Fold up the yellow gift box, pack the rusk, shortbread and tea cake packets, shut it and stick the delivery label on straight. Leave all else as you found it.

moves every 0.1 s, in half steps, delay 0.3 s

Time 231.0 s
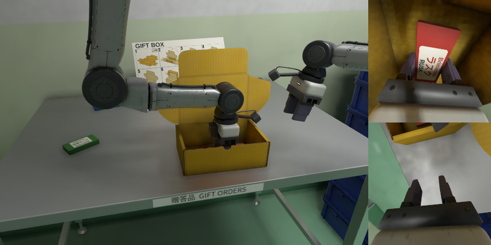C526 R582581432476597498487498599040e650526374 L532610428500600500514500401056e454546410

L500500500500500500530
hold
hold
hold
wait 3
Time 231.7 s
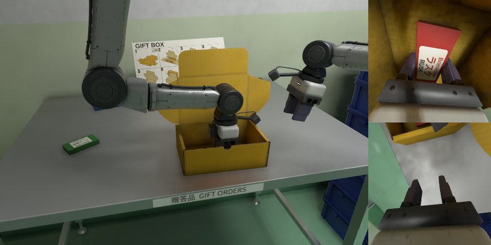C526 R582581432476597498487498599040e650526374 L532611428500600500514500401060e454546410

hold
L500494500
L500468500
L500436500
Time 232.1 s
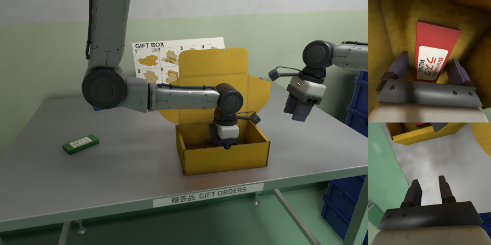C526 R582581432476597498487498599040e650526374 L532611428500600500514500401086e454546410

L500410497
L498402494
L478414487500498500500
L453434483
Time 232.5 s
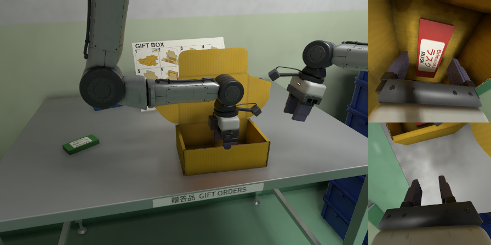C526 R582581432476597499487498599040e650526374 L532601428500600500514500401086e453546410

L422462478
L402484476500496500500
L392496477
L391498478
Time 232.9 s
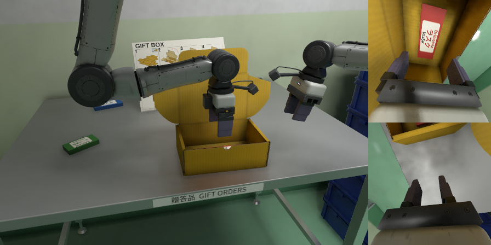C526 R582581432476597498487498599040e650526374 L526585425501600500515500401086e447544408

L394500481498498501500
L392502482498496501500
L393504484500494500500
L392506485501494502500
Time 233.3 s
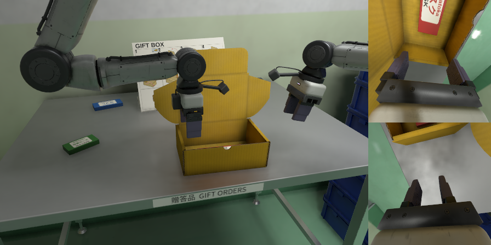C526 R582581432476597498487498599040e650526374 L506584421501600500517500401086e426533406

L392508485
L393512487500496500500
L394516497500492500500
L397518513500490500500
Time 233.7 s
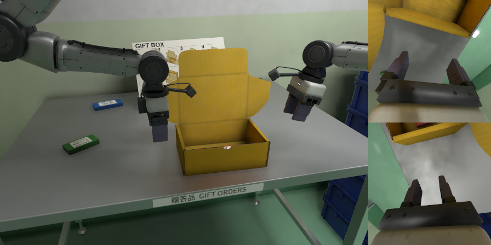C526 R582581432476597498487498599040e650526374 L481585418500600500521500402086e406515407

L405518534500490500500
L415516558500490500500
L425514576500492500500
L434512586500494500500
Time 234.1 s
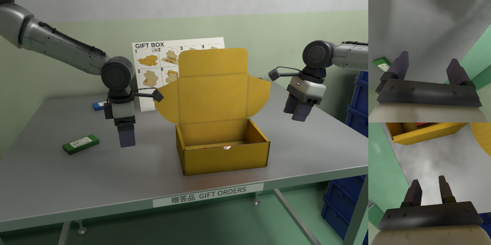C526 R582581432476597498487498599040e650526374 L461588417500600500525500403086e393496414

L444512591500494500500
L448510596500494500500
L452510597500494500500
L456510599500494500500
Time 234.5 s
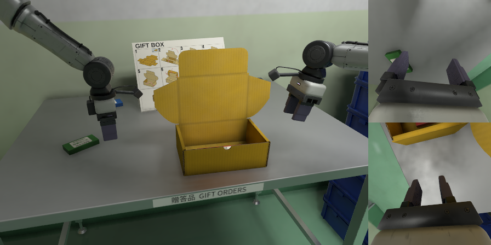C526 R582581432476597499487498599040e650526374 L445591432500600500531500405086e389485426

L462510599
L463508601501496502500
L464508602501496502500
L467508603500496500500
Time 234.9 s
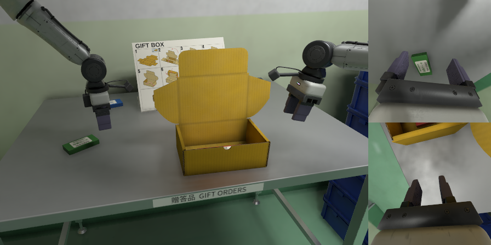C526 R582581432476597499487498599040e650526374 L434593455501600500536500407086e390481435

L470508603500496500500
L471508604500496500500
L473508606500496500500
L476506606501496502500
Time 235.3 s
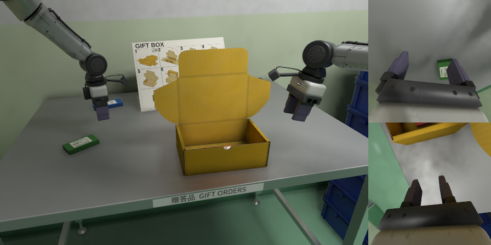C526 R582581432476597499487498599040e650526374 L428595474500600500538500408086e392483440

L477506605501496502500
L478508606
L478508606500496500500
L481506606501496502500
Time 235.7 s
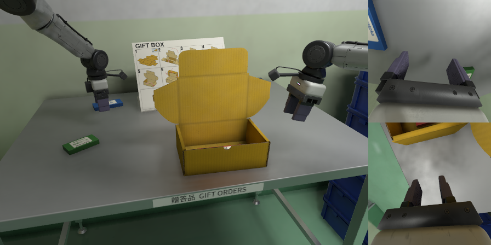C526 R582581432476597499487498599040e650526374 L421597499500600500541500409086e397493444

L481506606501496502500
L483508599
L488506563
L496502522
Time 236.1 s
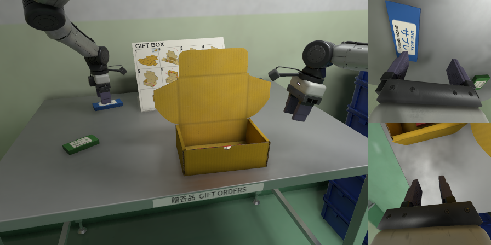C526 R582581432476597499487498599040e650526374 L417598521501600500544500410086e408504453

hold
hold
L499530508
L501558513500502500500
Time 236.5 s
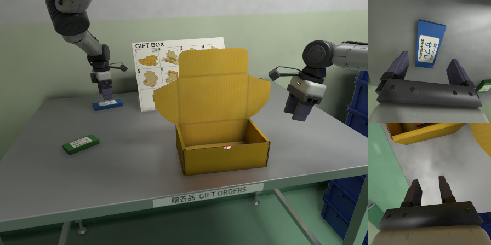C526 R582581432476597498487498599040e650526374 L416599532501600500544499410086e419509463

L507564508500502500500
L504550502
L497528500
hold
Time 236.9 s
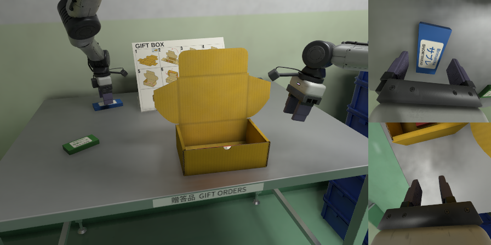C526 R582581432476597499487498599040e650526374 L415605533501600500544500410086e426513466

hold
hold
L502502499500500500462
hold
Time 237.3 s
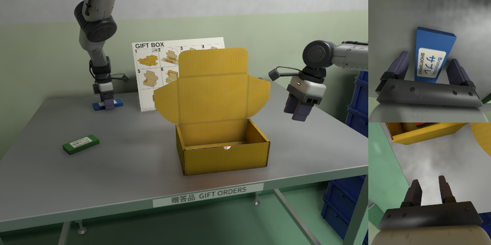C526 R582581432476597499487498599040e650526374 L416611534500600500543500410086e436515472

hold
hold
hold
hold
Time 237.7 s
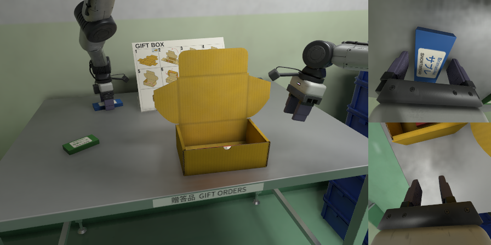C526 R582581432476597498487498599040e650526374 L416611533500600500543500410086e436516472

hold
hold
L498496501
L498474501
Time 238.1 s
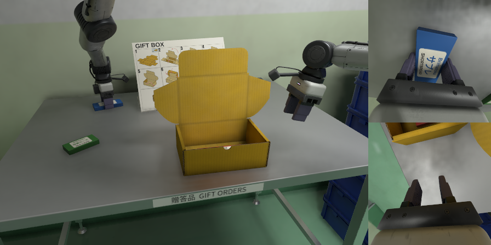C526 R582581432476597499487498599040e650526374 L416611533500600500543500410056e436516472

L498448501
L496430498
L499428498
L502450499
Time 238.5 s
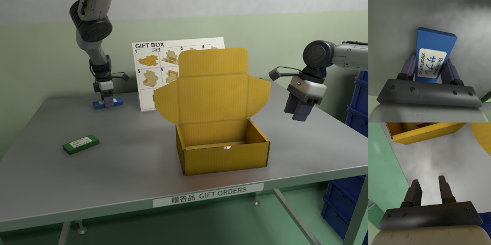C526 R583581432476597499487498599040e650526374 L416608534500600500543500410054e433515470

hold
hold
hold
hold
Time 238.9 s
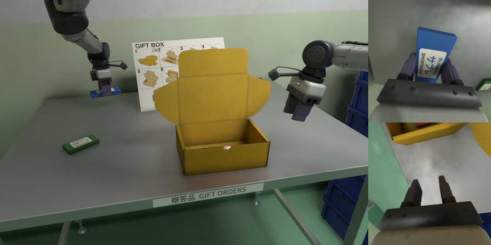C526 R582581432476597498487498599040e650526374 L415597533500600500543500410054e419509463

L498498501
hold
L498498501
hold
L498498501
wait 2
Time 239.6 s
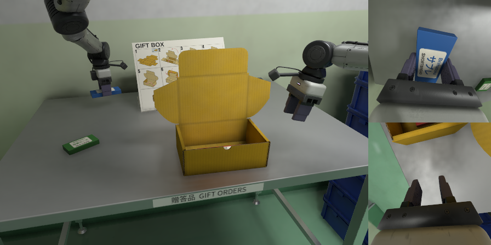C526 R582581432476597498487498599040e650526374 L416596533500600500543500410054e419508463

L506498458500502500500
L515496413
L517498385500504500500e419452428
L519496388499504498500e430444441
L523494392499504498500
L523496390
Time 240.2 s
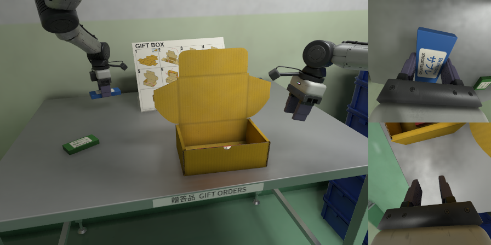C526 R582581432476597499487498599040e650526374 L417596525500600501543501410054e411506456

L525496388499504498500
L526494390499504498500
L528494391497504500500
L529496390497504500500
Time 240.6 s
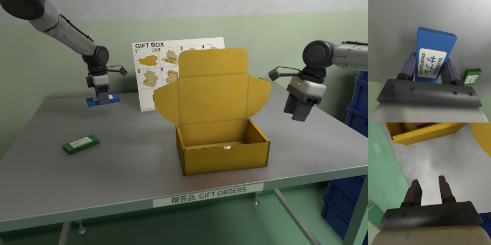C526 R582581432476597498487498599040e650526374 L420595506500600501541501409054e399494446

L530494392500504500500
L532494393500504500500
L533494395499504498500
L534494396499504498500
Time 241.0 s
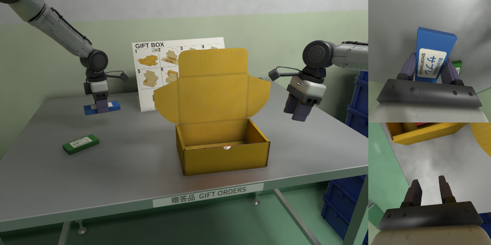C526 R582581432476597498487498599040e650526374 L425594483500600500538500408054e393484441

L538492398500504500500
L543492400500504500500
L547492401500506500500
L548492403499506498500
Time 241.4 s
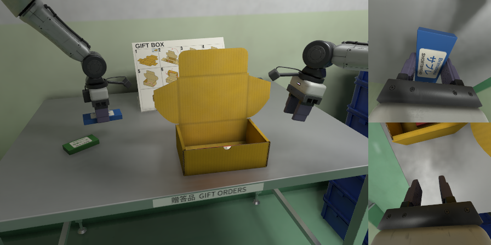C526 R582581432476597498487498599040e650526374 L433592458500600500535500406054e390479438

L553490406499506498500
L560490411500506500500
L571488417500508500500
L580488428500508500500
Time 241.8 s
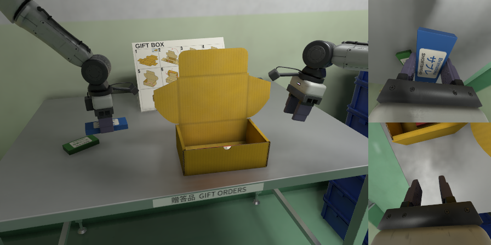C526 R582581432476597498487498599040e650526374 L442591437500600500531500405054e389482431

L590486454500508500500
L599484477500510500500
L606484498500508500500
L609486509500506500500
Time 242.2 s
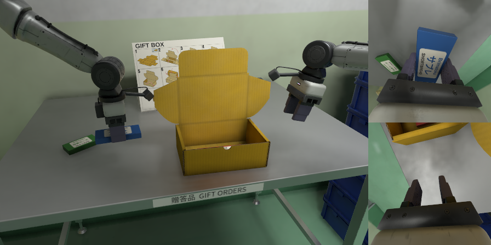C526 R582581432476597498487498599040e650526374 L454588421500600500527500404054e391492419

L608490515500506500500
L609492516
L609496516500504500500
L608498518
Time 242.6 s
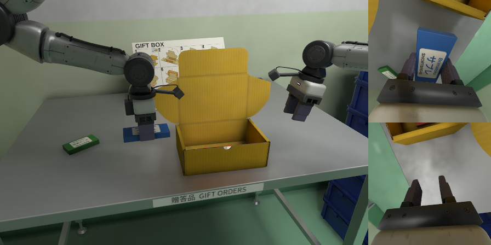C526 R582581432476597498487498599040e650526374 L475585417500600500521500402054e402510410

L606500519500504500500
L606504519
L608508520499502498500
L603514521499502498500
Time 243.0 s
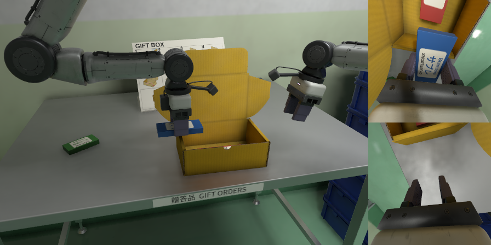C526 R582581432476597498487498599040e650526374 L501584421500600500518500402054e421530407

L583532523500504500500
L561552521
L532570515
L509578508
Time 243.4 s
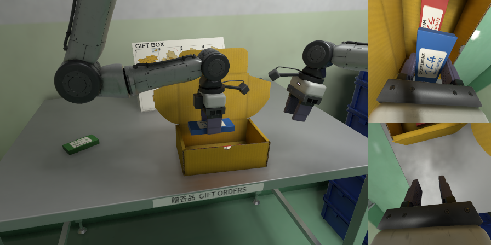C526 R582581432476597498487498599040e650526374 L521585424500600500516500401054e443542409

L497570503
L497552500
L500526500
L500508500
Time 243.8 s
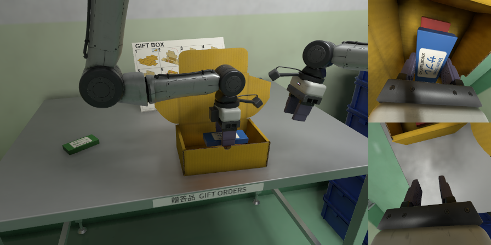C526 R582581432476597499487498599040e650526374 L532599428500600500515500401054e453545411

hold
hold
hold
hold
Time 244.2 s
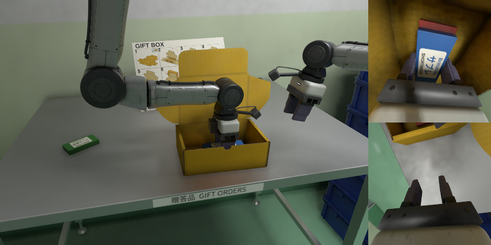C526 R582581432476597499487498599040e650526374 L532606428500600500515500401054e453546411

L500500500
L502500499
hold
hold
hold
L500502500500500500528
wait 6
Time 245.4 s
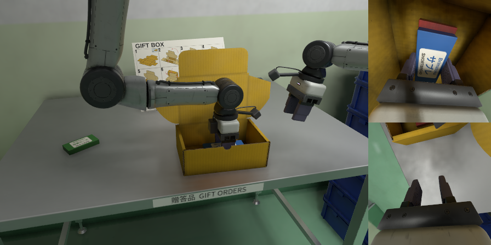C526 R582581432476597499487498599040e650526374 L532606428500600500515500401054e453546411

hold
L500480500
L500448500
L500418497
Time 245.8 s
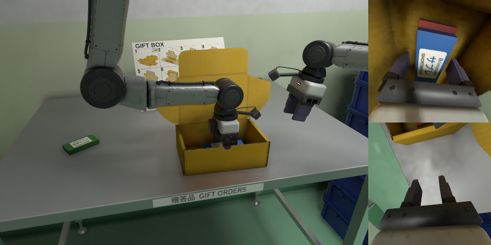C526 R582581432476597498487498599040e650526374 L532607428500600500515500401082e453546411

L500400494
L477412486500496500500
L433448478500490500500
L398480474498488501500
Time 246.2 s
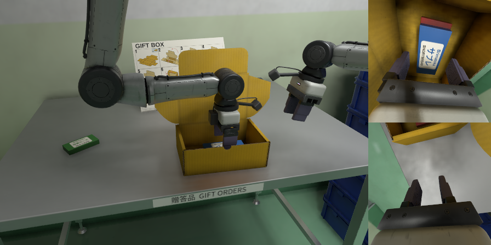C526 R582581432476597499487498599040e650526374 L532599428500600500515500401082e452545411

L386494475498488501500
L388498478500490500500
L389500479501490502500
L388500481501488502500
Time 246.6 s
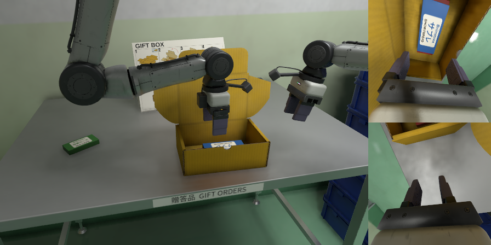C526 R582581432476597498487498599040e650526374 L520584424500600500520500402082e440541407

L389502482500486500500
L389506482500484500500
L388510484500482500500
L389512485500482500500
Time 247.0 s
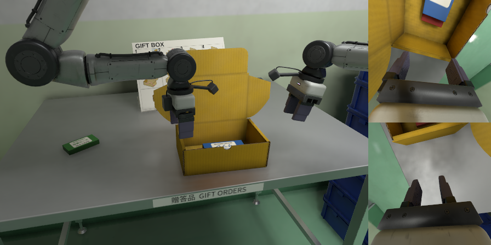C526 R582581432476597498487498599040e650526374 L497584420500600500528500404082e417527404

L389514488500482500500
L390516498500482500500
L392516509500482500500
L392518525500482500500
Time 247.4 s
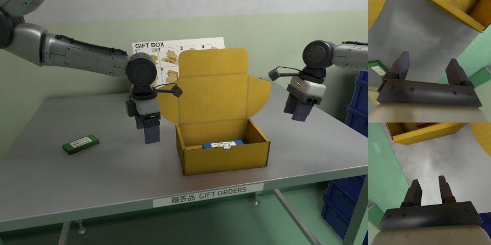C526 R582581432476597498487498599040e650526374 L473586417500600500540500408082e399507405

L397520537498482501500
L403522550498484501500
L408522559500484500500
L410522567501484502500
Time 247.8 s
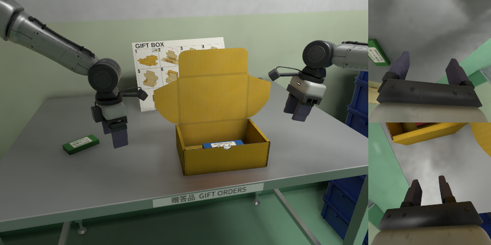C526 R582581432476597499487498599040e650526374 L453589417501600500550500414082e390488414

L416522571501484502500
L421524577500486500500
L425524581500486500500
L443518565500488500500
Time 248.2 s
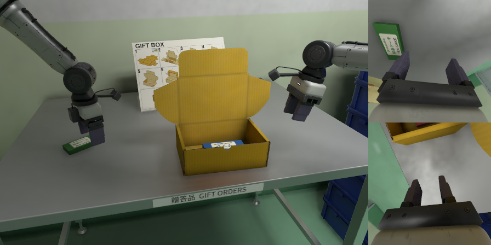C526 R582581432476597499487498599040e650526374 L431594430500600500562500421082e387479425

L472508532
hold
hold
hold
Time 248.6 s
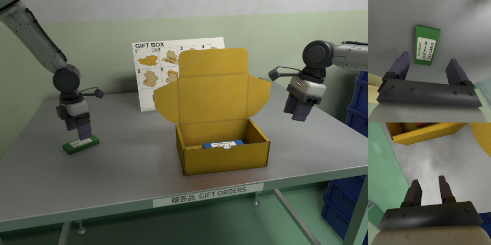C526 R582581432476597499487498599040e650526374 L416599446500600500570500428082e388477432

L501530502501502502500
L501558502500504500500
L506564500
L503548503
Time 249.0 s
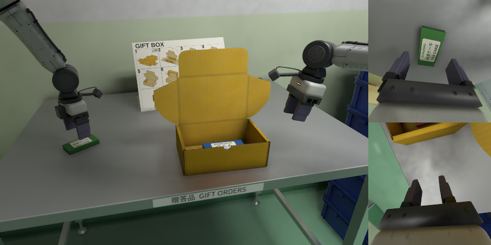C526 R582581432476597499487498599040e650526374 L415599447500600500570500428082e388476433

L500528503
hold
hold
hold
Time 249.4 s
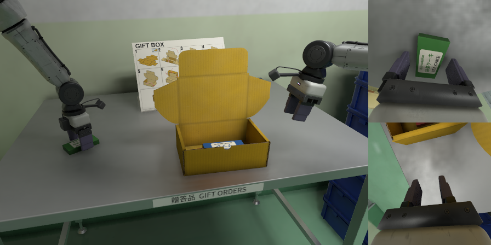C526 R582581432476597499487498599040e650526374 L415610447501600500569499427082e391488428

hold
L500500500500500500462
hold
hold
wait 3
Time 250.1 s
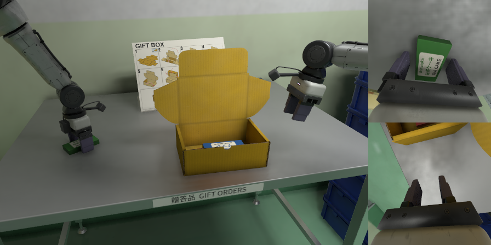C526 R582581432476597499487498599040e650526374 L415612447500600500569500427082e391490427

hold
hold
hold
hold
